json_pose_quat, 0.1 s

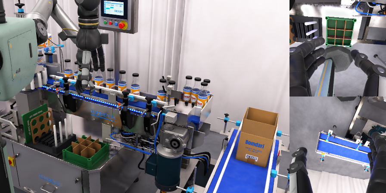R 446 -190 839, 0 0 -100, 0 100 0, 126, tips 0 -75 145, 23 74 147, 0 74 147, -23 74 147. L 216 574 442, 1 7 -100, 92 -39 -2, 52, tips 0 36 144, 23 -34 147, 0 -34 146, -23 -34 147. Base. Camera 660 -1035 1146, -4 91 -40, 100 6 4
{"right": {"position": [0.446, -0.190, 0.839], "rotation": [0.000, 0.000, 1.000, 0.002], "gripper": 0.126, "thumb": [0.000, -0.075, 0.145], "index": [0.023, 0.074, 0.147], "middle": [0.000, 0.074, 0.147], "ring": [-0.023, 0.074, 0.147]}, "left": {"position": [0.216, 0.574, 0.442], "rotation": [0.027, -0.834, -0.550, -0.026], "gripper": 0.052, "thumb": [0.000, 0.036, 0.144], "index": [0.023, -0.034, 0.147], "middle": [0.000, -0.034, 0.146], "ring": [-0.023, -0.034, 0.147]}, "base": [0.000, 0.000, 0.000]}

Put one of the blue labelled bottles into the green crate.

{"right": {"position": [0.446, -0.190, 0.840], "rotation": [0.001, 0.000, 1.000, 0.003]}, "left": {"position": [0.217, 0.598, 0.490], "rotation": [0.025, -0.834, -0.550, -0.023], "gripper": 0.053}}
